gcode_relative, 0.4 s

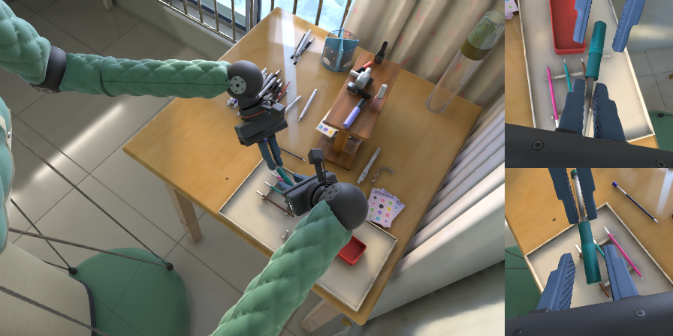R 621 14 913, -18 67 -72, 97 25 0, 32. L 605 77 905, 18 -68 -71, -97 -25 0, 11. Base. Camera 417 -333 1682, 15 46 -87, 96 -28 2

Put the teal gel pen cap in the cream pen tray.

T1 G91 G1 X0.3 Y-0.4 Z-0.6 A0.0 B0.1 C0.5 S0.0
T2 G91 G1 X0.1 Y0.0 Z-0.4 A0.0 B0.0 C0.0 S0.0
